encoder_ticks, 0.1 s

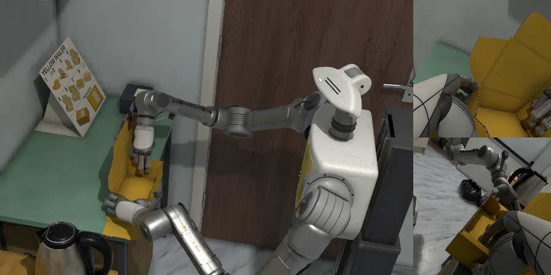R joints 41 35 -18 89 84 -95 -55, 645 -210 36, -1 5 -100, -7 100 5, 17, tips 16 35 133, 25 68 135, 6 67 135, -11 46 63. L joints 21 12 -27 106 33 -49 64, 643 -33 41, 2 -89 -45, -100 -4 3, 104, tips 9 11 131, 27 -123 127, 10 -124 129, -12 -118 128. Torso joints 617. Base. Camera 273 1370 1347, 9 -81 -58, -98 -16 8
2516,2447,1840,3064,3000,967,1424,17,16,35,133,25,68,135,6,67,135,-11,46,63,2282,2182,1739,3254,2420,1487,2780,104,9,11,131,27,-123,127,10,-124,129,-12,-118,128,617,0,0,2048

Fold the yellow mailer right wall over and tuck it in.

2513,2449,1845,3060,3006,968,1417,0,16,55,126,24,58,132,6,59,131,-11,46,63,2277,2180,1737,3246,2419,1498,2773,103,9,-24,133,24,-107,132,6,-109,132,-11,-115,128,616,0,0,2048
